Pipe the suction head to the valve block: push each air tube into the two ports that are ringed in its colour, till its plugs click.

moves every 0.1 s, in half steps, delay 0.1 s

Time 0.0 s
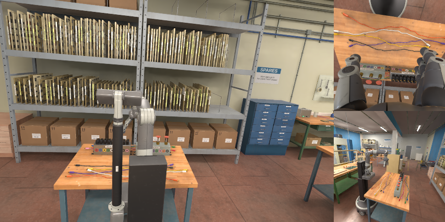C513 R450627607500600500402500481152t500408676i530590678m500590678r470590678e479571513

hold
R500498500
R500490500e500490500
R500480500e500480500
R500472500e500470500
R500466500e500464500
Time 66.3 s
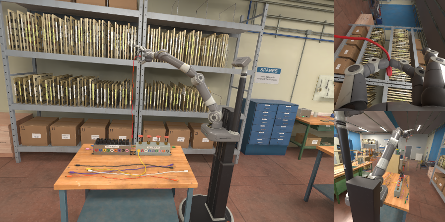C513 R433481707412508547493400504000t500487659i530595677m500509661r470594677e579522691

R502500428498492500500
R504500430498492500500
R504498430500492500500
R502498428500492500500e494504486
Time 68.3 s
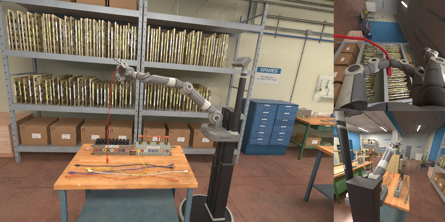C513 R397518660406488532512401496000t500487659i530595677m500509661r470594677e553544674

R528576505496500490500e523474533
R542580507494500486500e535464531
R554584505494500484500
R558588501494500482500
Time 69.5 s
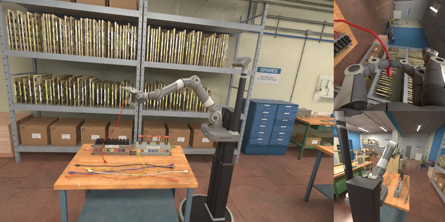C513 R424576651406524525477403506000t500487659i530595677m500509661r470594677e569528684

R539586453494494478500
R539588453494494478500e490510500
R539588453496492480500e486512502
R539588455496492480500e484512498
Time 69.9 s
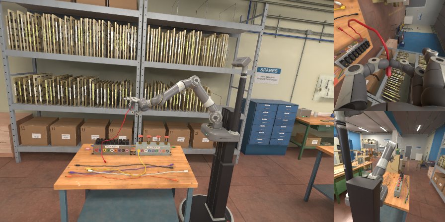C513 R433595640410539518462408508000t500487659i530595677m500509661r470594677e568529683

R539588453496492478500e482514496
R539588455496492478500e480518496
R537590459496492478500e478520498
R537592469496492478500e476522499
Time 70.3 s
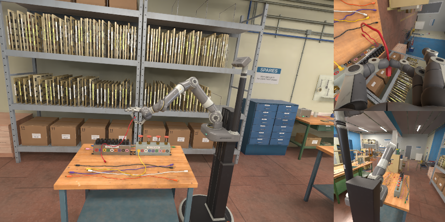C513 R442615630416553512447415507000t500487659i530595677m500509661r470594677e563533682

R537598477496490478500e474526505
R532598485496490478500e472530509
R530600497498492478500e470534513
R530602507498492478500e470536519
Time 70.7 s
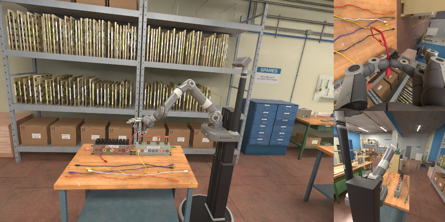C513 R450637624425566505434425505000t500487659i530595677m500509661r470594677e558538682

R528602517499490476500e471540525
R523600529498490478500e471542531
R519598536498492478500e471544535
R519598538498492478500e473548535
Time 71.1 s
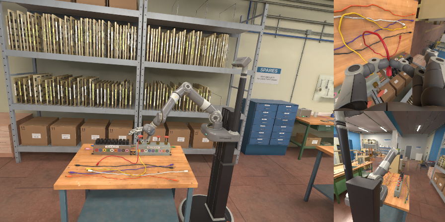C513 R456660627437578501422437500000t500487659i530595677m500509661r470594677e551547687

R517598542500492480500e475552537
R515594548500492480500
R513592554500492482500
R509588562500494484500
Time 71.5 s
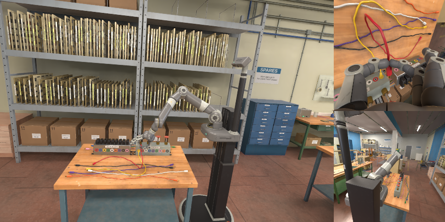C513 R460682636451587497413451495000t500487659i530595677m500509661r470594677e545558695

R505582566500494486500
R501568568500496490500e491552546
R499558566500498494500e497544544
R495548562500498496500e499536538
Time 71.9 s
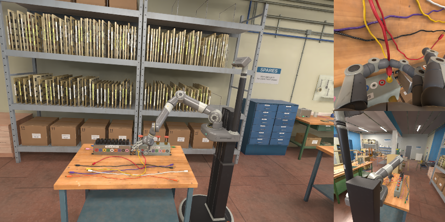C513 R461700650460592496409460491000t500487659i530595677m500509661r470594677e542570704

R495542560e501532534
R493534554500500498500e503526530
R495526542e503522524
R497514524
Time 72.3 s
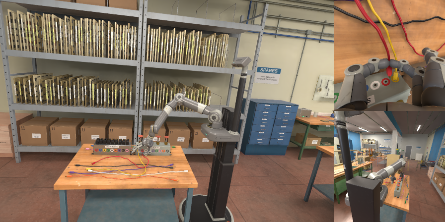C513 R460710663463593495408462490000t500487659i530595677m500509661r470594677e542578712

hold
hold
hold
hold
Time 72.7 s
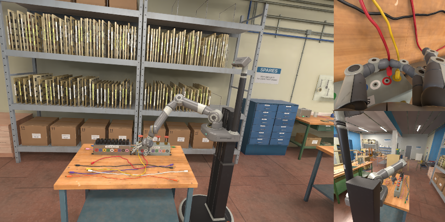C513 R460711666463593495408462490000t500487659i530595677m500509661r470594677e543579714

R502500506498502500500
R504500510496504500500
R504500512494504498500
R504498512494502498500
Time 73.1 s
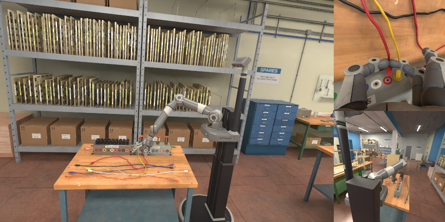C513 R460712668463593495408462492000t500487659i530595677m500509661r470594677e543579715

R502500510
R500500508
R500500508500502500500
R498500508
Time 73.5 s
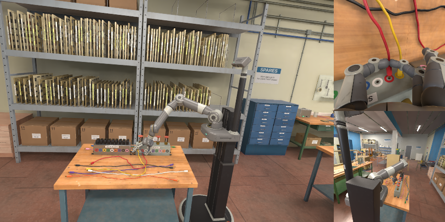C513 R461711670463593492407463494000t500487659i530595677m500509661r470594677e544580717

R498500508
R500498508
R500498506
hold
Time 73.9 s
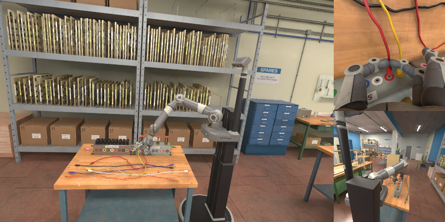C513 R461711671463593493407463495000t500487659i530595677m500509661r470594677e545580718

hold
R498498510504492500500
R496496518508488502500
R495498524506492502500
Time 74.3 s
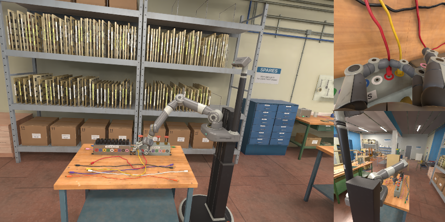C513 R460711672463593493407463492000t500487659i530595677m500509661r470594677e545580719

R495500524
R495500528
R495500534
R495500540t500515490m500477484r500500499
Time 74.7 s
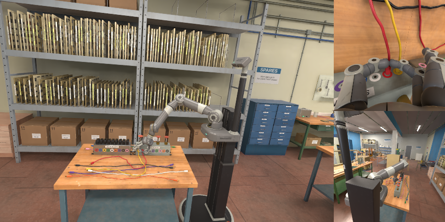C513 R460711673463593493408462488000t500487659i530595677m500509661r470594677e545580720

R495500546t500513492i500502499m500479487r500502499
R495498542t500511492i500504498m500482488r500504498
R495498540t500509494i500506497m500485491r500507497
R497500528t500507495i500508495m500489493r500508496
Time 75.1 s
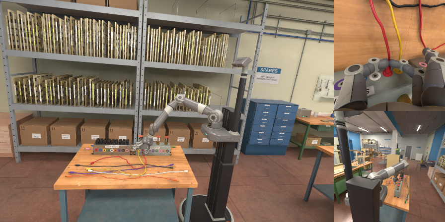C513 R460711675463593492408462488000t500487659i530596676m500509662r470596676e546580721

R498500516t500505497i500510494m500492496r500510494
R500500506i500511493r500511494
R500498500i500510494r500510494
R500498496t500506496i500507496m500492495
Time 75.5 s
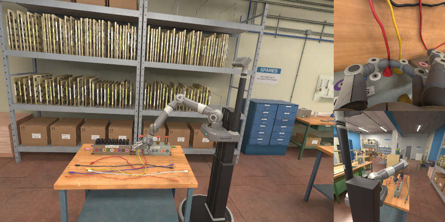C513 R460711674463593493408462488000t500487659i530607670m500509662r470607670e545579720

R500498496m500491494
R500498496t500507496m500490494
R500498496500498500500i500499501m500489493r500499500
Rt500508495i500498501
